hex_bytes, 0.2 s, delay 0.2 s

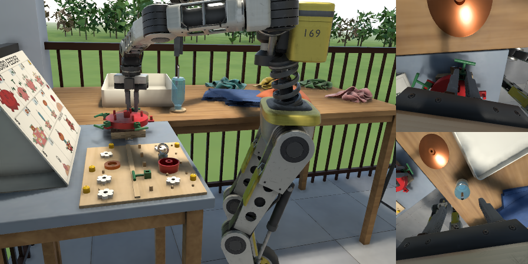R -75 116 1331, 0 100 0, 10 0 99, 76. L -225 299 1114, 0 100 0, 100 0 -2, 15. Base. Camera 1163, 1 32 95, 100 -3 0

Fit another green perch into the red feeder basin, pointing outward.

8008008008008008004F28007FF80C81580D81AFFE800800800
